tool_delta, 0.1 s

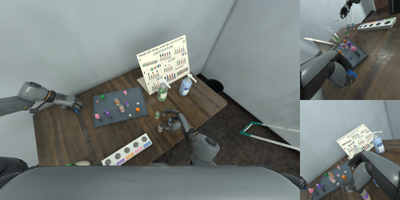R 70 547 242, -89 40 24, 26 -1 97, 55, tips 17 11 123, 27 82 124, 6 82 125, -13 40 67. L -450 633 341, 0 100 0, -98 0 -17, 14, tips 17 -32 123, 25 -61 125, 6 -63 124, -14 -43 56. Base. Head 0 57. Camera 727, 0 84 55, 100 0 0

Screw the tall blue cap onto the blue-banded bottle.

R499502500500500500500t500499500i500501500m500500500r500500500 L497498501500500500486t505468486i499517493m500516492r500500500 B499500500
